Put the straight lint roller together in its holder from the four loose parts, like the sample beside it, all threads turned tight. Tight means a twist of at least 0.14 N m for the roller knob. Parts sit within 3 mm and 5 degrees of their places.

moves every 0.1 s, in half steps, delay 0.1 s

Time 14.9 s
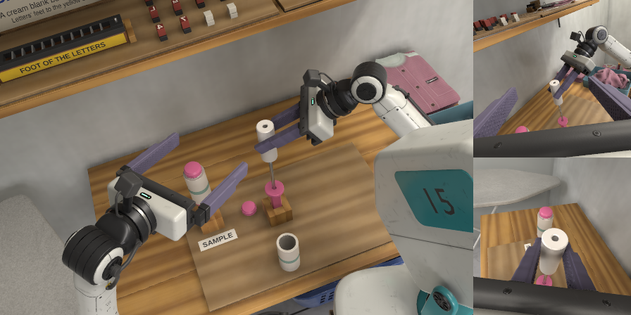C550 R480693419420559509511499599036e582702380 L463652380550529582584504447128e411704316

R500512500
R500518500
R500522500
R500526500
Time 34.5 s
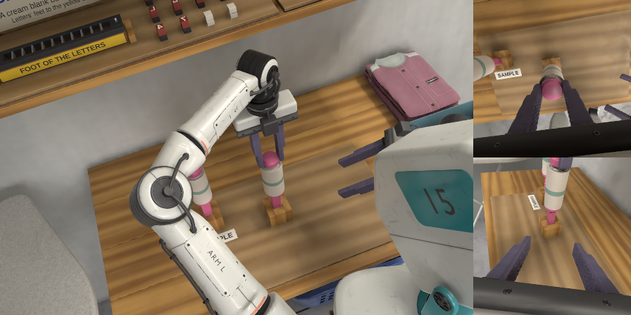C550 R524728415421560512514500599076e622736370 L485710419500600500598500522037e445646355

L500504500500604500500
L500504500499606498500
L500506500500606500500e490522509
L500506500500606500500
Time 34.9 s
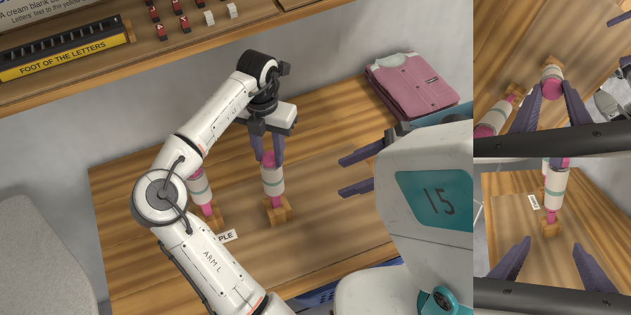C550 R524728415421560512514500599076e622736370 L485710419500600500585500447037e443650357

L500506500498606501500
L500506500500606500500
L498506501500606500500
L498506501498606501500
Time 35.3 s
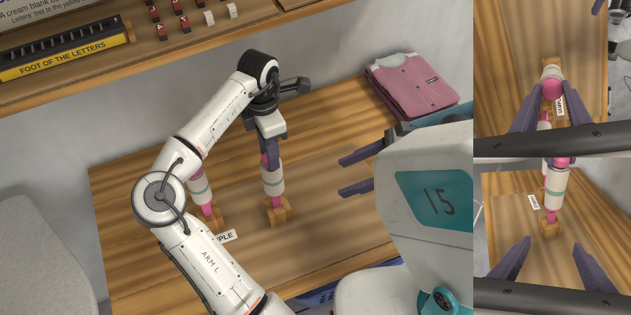C550 R524728415421560512514500599076e622736370 L485710419500600500523500403037e442653359

L500506500498606501500
L500506500500606500500e500500500
L498506501500606500500
L498506501500606500500
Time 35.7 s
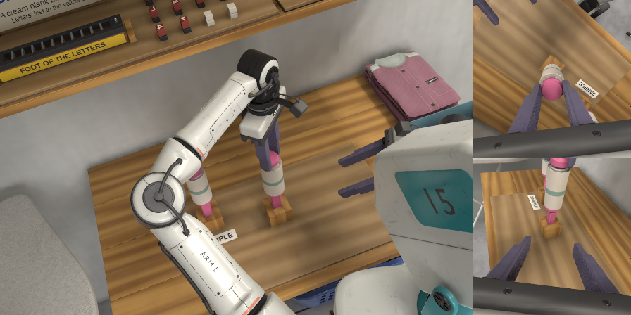C550 R524728415421560512514500599076e622736370 L485710419500600500448500415037e441654359

L500506500500604500500e500500500
L500506500500604500500
L500506500501606502500
L500506500500606500500
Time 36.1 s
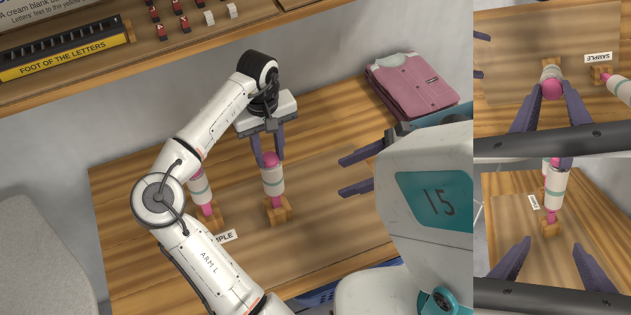C550 R524728415421560512514500599076e622736370 L485710419500600500403500476037e441654359

L500506500500600500500
L498506501500564500500
hold
hold
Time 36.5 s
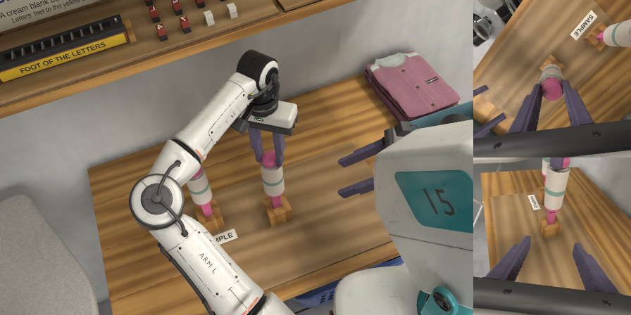C550 R524728415421560512514500599076e622736370 L485710419500600500408500540037e441656359

hold
L500500500
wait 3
L500502500500500500512
L500504500
L500506500
L500506500500492500500
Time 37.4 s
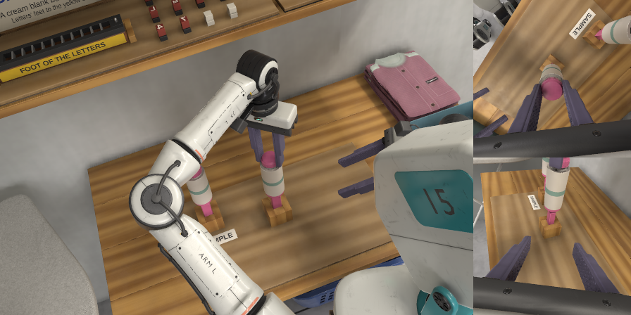C550 R524728415421560512514500599076e622736370 L485710419500600501409500541037e441656359

L501502502500454500500
L500498500500416500500
L500498500500398500500e507486496
L500500500500394500500
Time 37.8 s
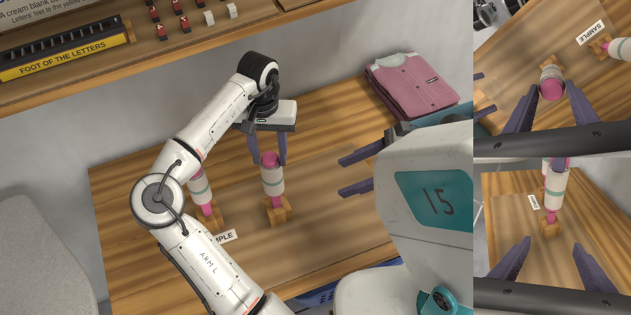C550 R524728415421560512514500599076e622736370 L485711419500600500400500510049e441654359

L500500500500392500500
L500500500500392500500e507486496
L502500499500394500500
L500502500500394500500
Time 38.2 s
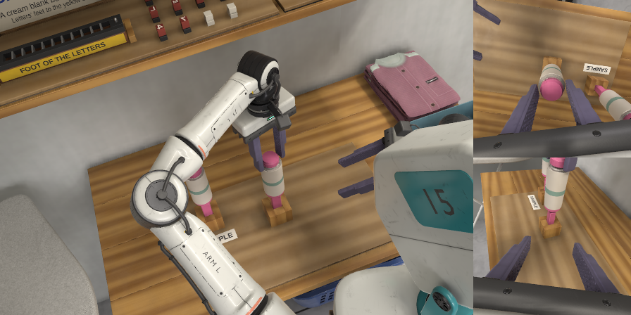C550 R524728415421560512514500599076e622736371 L485711419499600500424500435049e443651358

L500500500500392500500e507484494
L500500500500392500500
L500500500500394500500
L500500500500394500500e501498496
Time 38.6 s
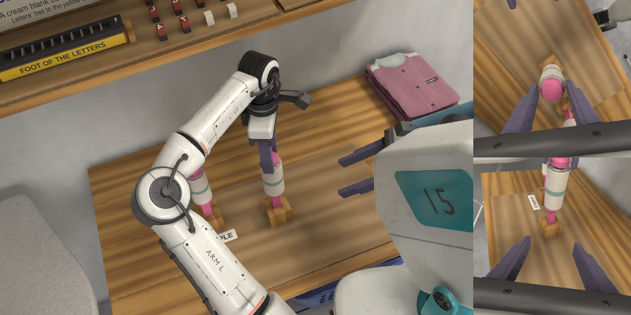C550 R524728415421560512514500599076e622736370 L485711419500600499494499400049e445647356

L502500499502394499500
L500502500500394500500e494506500
L500498500500394500500
L498502501500392500500e496502499
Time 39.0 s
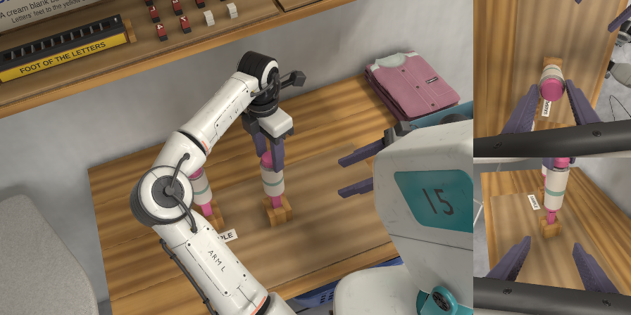C550 R524728415421560512514500599076e622736370 L485711419500600500567500426049e445646356

L500500500500392500500e498504499
L500500500500392500500e496506501
L500498500500394500500e498500501
L500500500500394500500e501496498
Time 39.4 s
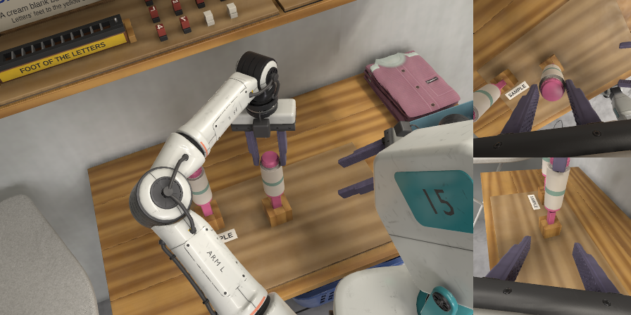C550 R524728415421560512514500599076e622736370 L485711419500600500600500497049e445647356

L500502500500392500500e499500498
L502500499500392500500e500500500
L500500500500394500500e498502501
L500500500500394500500
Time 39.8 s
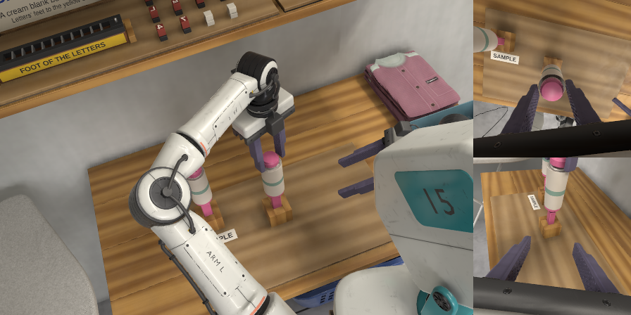C550 R524728415421560512514500599076e622736370 L485711419501600500572499570049e444647355

L500500500500394500500e501500502
L500498500500394500500e501500502
L498502501500392500500
L500500500500400500482e513484494
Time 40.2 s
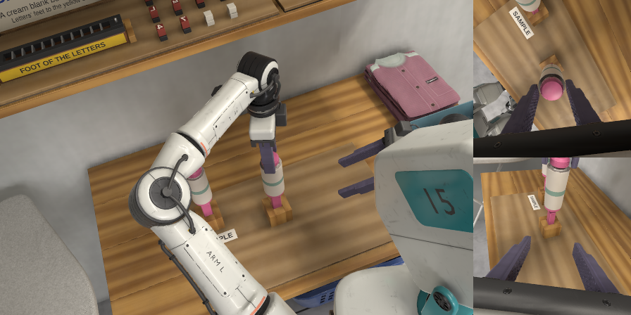C550 R524728415421560512514500599076e622736370 L485711419500600501500499600049e445646355

L502498499500438500500
L500500500
hold
L500500500500508500500
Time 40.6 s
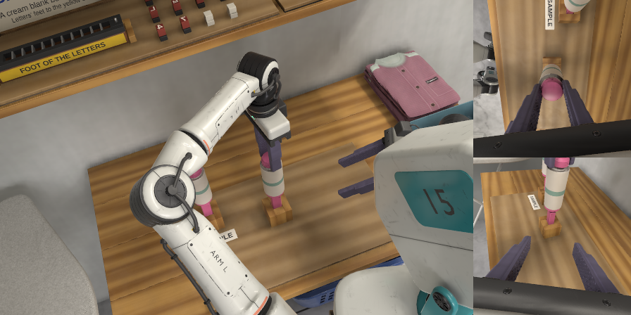C550 R524728415421560512514500599076e622736370 L485711419500600501454499589037e446644354

L500500500500546500500
L500500500500586500500
L500500500500602500500e486522510
L500500500500606500500
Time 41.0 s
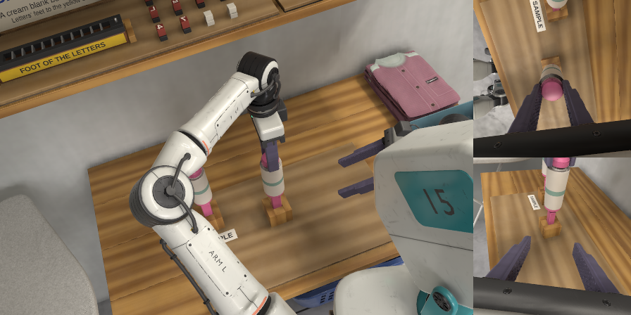C550 R524728415421560512514500599076e622736370 L485711419500600500485500599037e445645355

L500500500500606500500
L500500500500606500500e490520507
L500500500500606500500
L500500500500606500500
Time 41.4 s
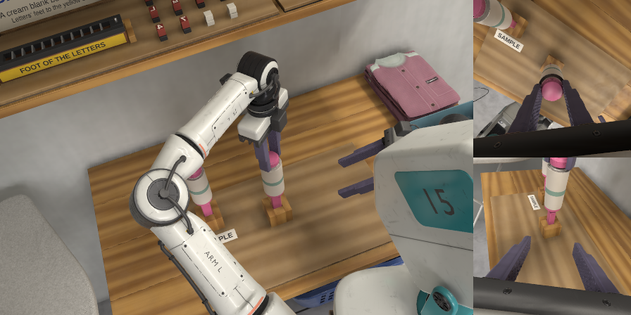C550 R524728415421560512514500599076e622736370 L485711419500600500560500580037e443650357

L500500500500608500500e490520509
L500500500500608500500
L500500500500606500500
L500500500500606500500
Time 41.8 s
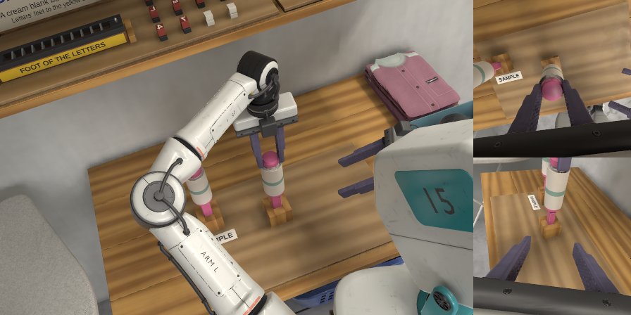C550 R524728415421560512514500599076e622735370 L485711419500600500599500512037e442653359

L500502500499606498500
L500502500499606498500
L500502500500608500500e501498498
L502502499500608500500
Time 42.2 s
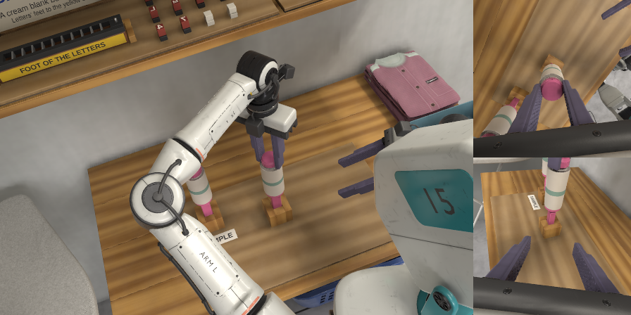C550 R524728415421560512514500599076e622736370 L485711419500600500578500438037e441655359

L502502499500606500500
L500502500499606498500e502496499
L500502500499606498500
L500502500500606500500
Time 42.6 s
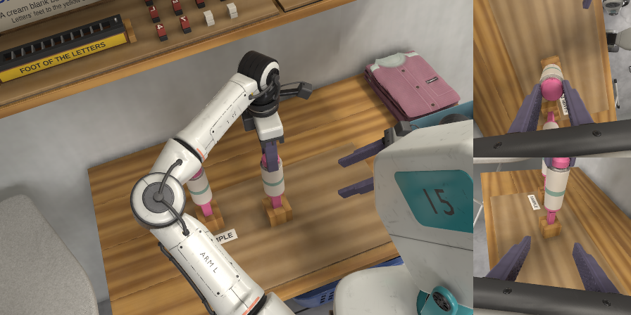C550 R524728415421560512514500599076e622736370 L485711419500600500510500400037e441654359

L500502500498608501500e501500502
L500502500498608501500
L500502500500606500500
L500502500500606500500e501498498
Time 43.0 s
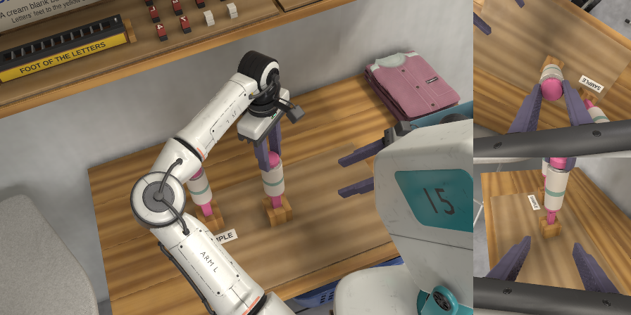C550 R524728415421560512514500599076e622735370 L485711419499600500435500424037e441654359

L500502500498606501500
L500502500498606501500
L500502500500608500500
L499502498500600500500e493516506
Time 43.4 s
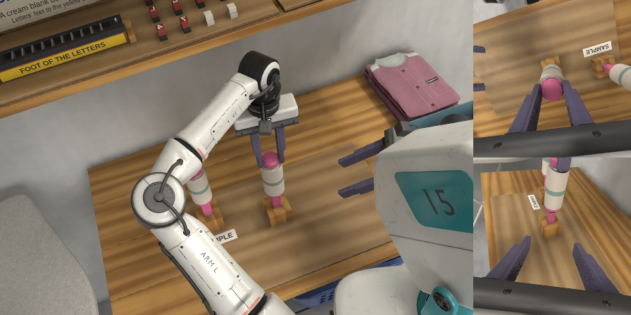C550 R524728415421560512514500599076e622736370 L485711419499600500400499493037e441655359

L500502500500562500500
L498502501500522500500
hold
hold
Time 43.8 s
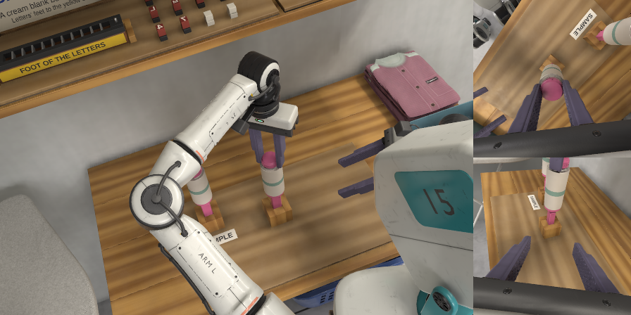C550 R524728415421560512514500599076e622736370 L485711419500600500408499540037e440657360

L500502500500498500512
hold
hold
L500502500500490500500
L500500500500454500500
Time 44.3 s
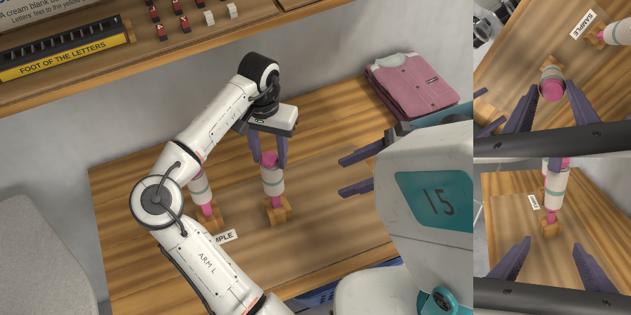C550 R524728415421560512514500599076e622736370 L485712419500600500408499539049e440657360

L500496500500416500500
L500498500500398500500e505486496
L500498500500394500500
L500500500500394500500
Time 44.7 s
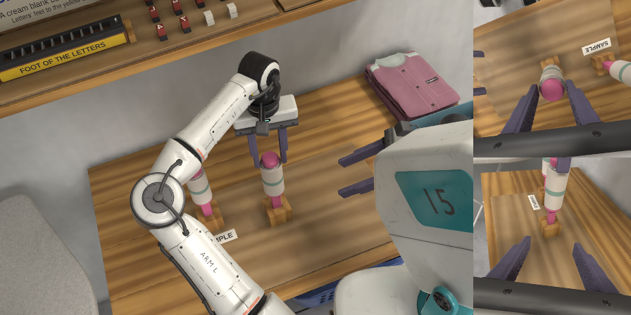C550 R524728415421560512514500599076e622736370 L485711419499600500402499479049e441655359

L499498502500394500500e507488494
L500498500500394500500
L500500500500394500500
L500500500500394500500e504484493
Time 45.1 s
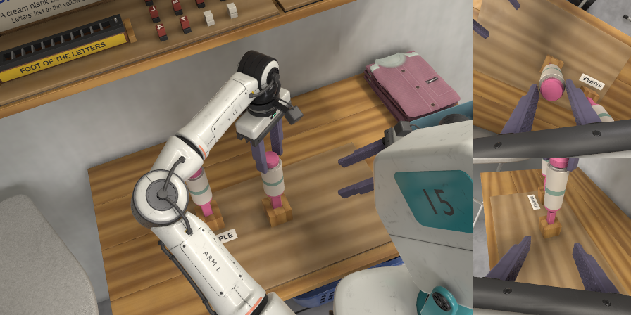C550 R524728415421560512514500599076e622736371 L485711419499600499447499415049e443651358

L500500500500394500500
L500500500500394500500
L500500500500394500500e507484490
L500498500502394499500e501496496
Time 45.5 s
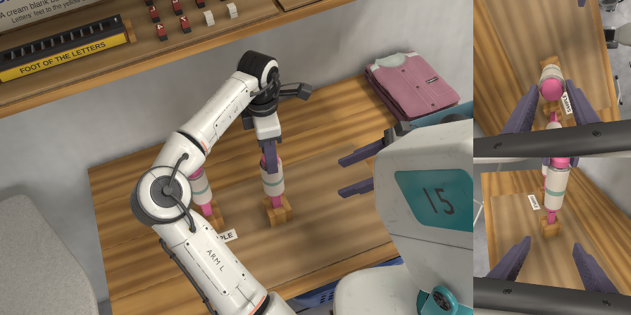C550 R524728415421560512514500599076e622736370 L485711419500600499524499403049e445647356

L500500500502394499500e498500499
L500500500500394500500e498502501
L500500500500394500500e498502501
L500500500500394500500e501498498
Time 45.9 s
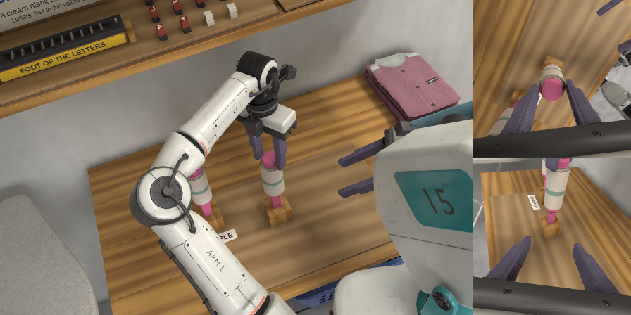C550 R524728415421560512514500599076e622736370 L485711419500600500586500449049e445647356

L500500500500394500500e499500498
L500500500500394500500e500500500
L500500500500394500500e496502501
L500500500500394500500
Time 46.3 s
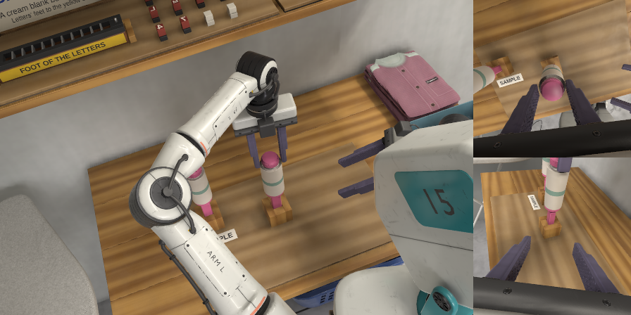C550 R524728415421560512514500599076e622736370 L485711419501600500597499526049e445647355

L500500500500394500500e500500500
L500500500500394500500e500502500
L500502500500394500500e497506503
L500500500500394500500
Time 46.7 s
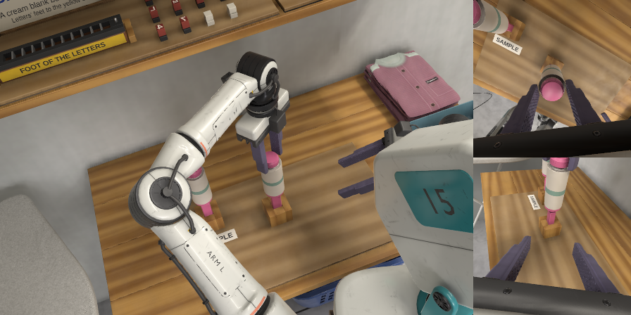C550 R524728415421560512514500599076e622736370 L485711419500600501549499587049e445646355

L500500500500394500500e502500501
L500498500500394500500e501502502
L500500500500400500482
L500500500500438500500
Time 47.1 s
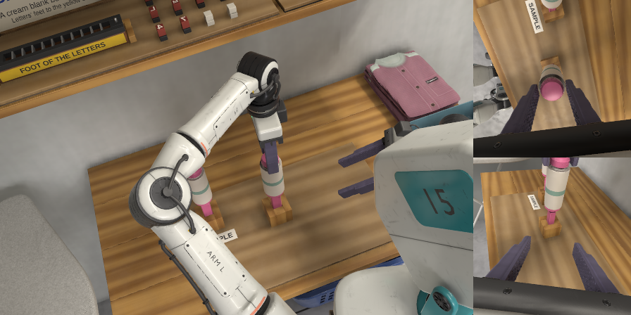C550 R524728415421560512514500599076e622736370 L485711419500600501473499596049e445647355

L500500500500478500500
hold
L500500500500508500500
L500500500500546500500e491514507
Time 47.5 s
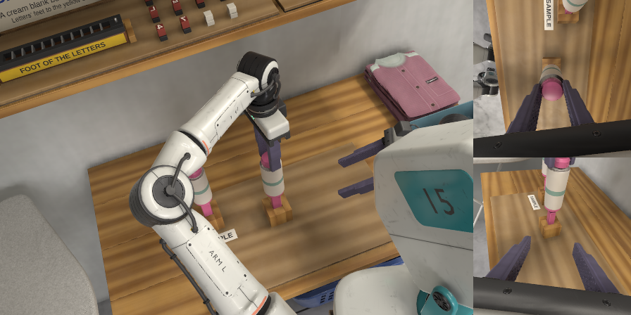C550 R524728415421560512514500599076e622736370 L485711419500600501456499590038e446645355

L500500500500586500500
L500500500500602500500
L500500500500606500504e490522509
L500500500500606500500
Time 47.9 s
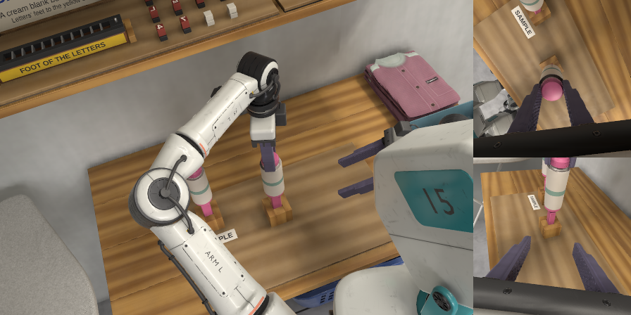C550 R524728415421560512514500599076e622736370 L485711419500600501516499599038e444648356

L500500500500606500500
L500500500500606500500e492518509
L500500500500606500500
L500500500500606500500e492518509
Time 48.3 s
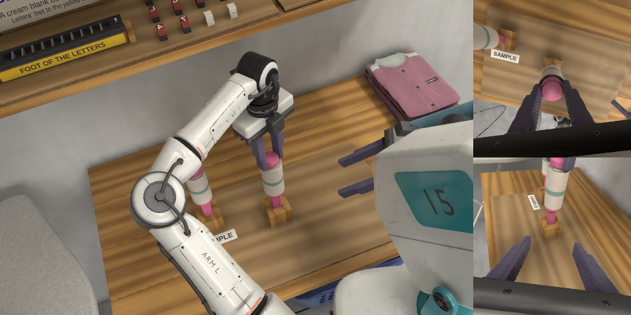C550 R524728415421560512514500599076e622736371 L485711419501600500582499557038e442652358

L500500500500606500500
L500500500500606500500
L500500500500606500500
L500500500500608500500
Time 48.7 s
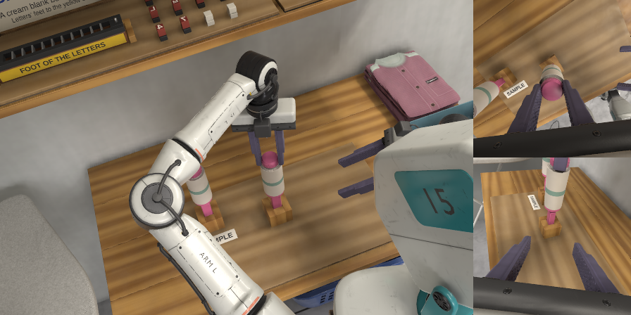C550 R524728415421560512514500599076e622736370 L485711419501600500598499482038e441655359

L500500500500608500500e503492497
L500500500500606500500
L500500500500606500500
L500500500500606500500e502496499
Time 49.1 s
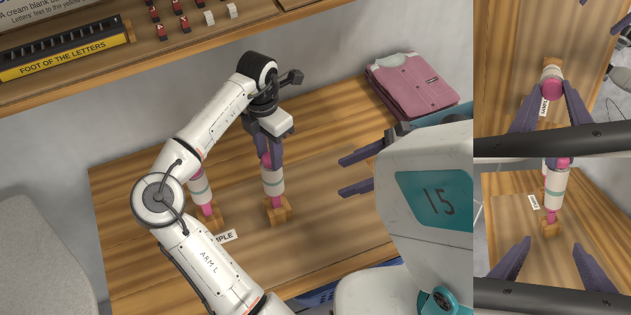C550 R524728415421560512514500599076e622736370 L485711419500600499555499417038e441655359

L500500500500606500500
L500500500500606500500
L500500500500606500500e499500498
L500500500500606500500
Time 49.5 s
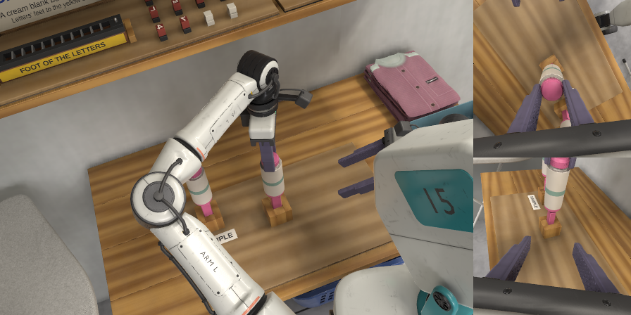C550 R524728415421560512514500599076e622736370 L485711419500600499480499402038e441655359

L500500500500608500500e499500498
L500502500500608500500
L500502500500606500500
L500502500500606500500e499498498
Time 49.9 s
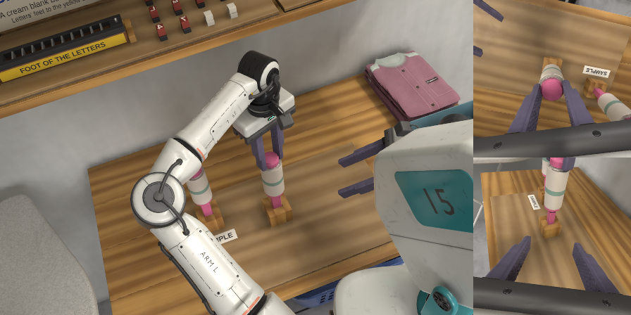C550 R524728415421560512514500599076e622736370 L485711419499600500415499447038e441655359

L500502500500606500500
L500502500500606500500
L500502500500598500500
L500502500500562500500
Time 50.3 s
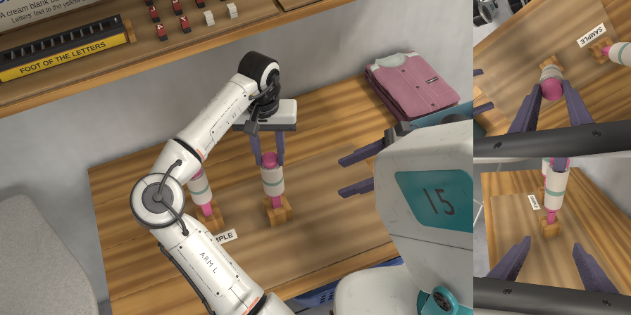C550 R524728415421560512514500599076e622736370 L485711419499600500401499513038e441655359

hold
L500502500500504500500
hold
hold
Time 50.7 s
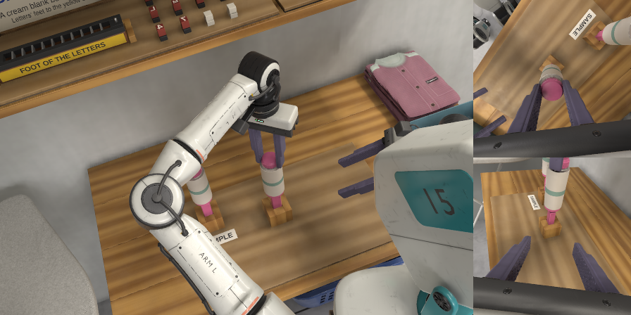C550 R524728415421560512514500599076e622736370 L485711419499600501408499540038e441656360

L500500500499498498511
hold
L500502500500498500500
L500500500500492500500
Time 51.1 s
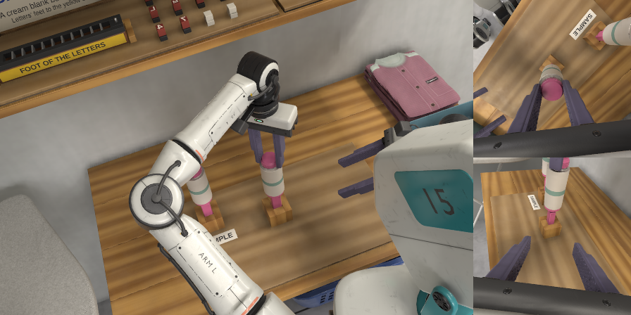C550 R524728415421560512514500599076e622736370 L485711419500600500408499539038e441656359

L500500500500456500500
L500500500500416500500
L500498500500398500500e505488496
L500498500500394500500
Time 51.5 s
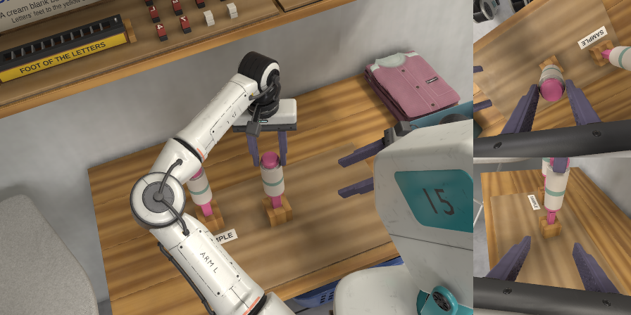C550 R524728415421560512514500599076e622736370 L485711419499600500400499498049e441654359

L500500500499394498500
L500500500500394500500
L500498500500394500500e507486494
L500498500500394500500
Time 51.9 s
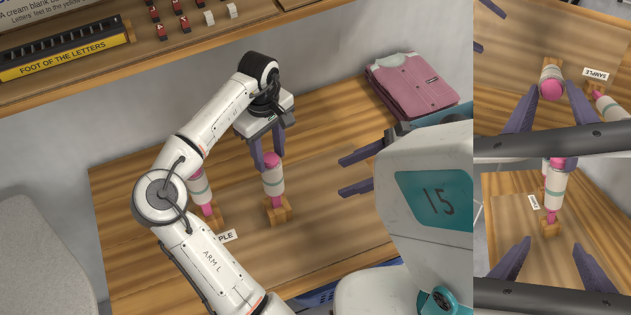C550 R524728415421560512514500599076e622736370 L485711419499600499431499428049e443651358

L498500501500394500500
L500500500500394500500
L502500499500394500500e505490495
L500500500502396499500e498502499
